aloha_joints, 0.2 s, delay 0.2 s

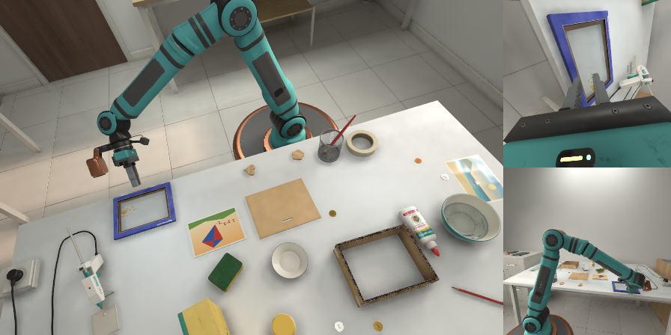R joints 71 13 108 54 66 -21, 444 -596 58, 72 18 -67, 65 16 74, 22. Base. Camera 998 -122 890, -56 -5 -82, 5 99 -10
[1.234, 0.230, 1.889, 0.942, 1.150, -0.371, 0.20, 0.000, 0.000, 0.000]

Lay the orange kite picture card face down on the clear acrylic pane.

[1.117, 0.191, 1.864, 0.748, 1.189, -0.440, 0.40, 0.000, 0.000, 0.000]
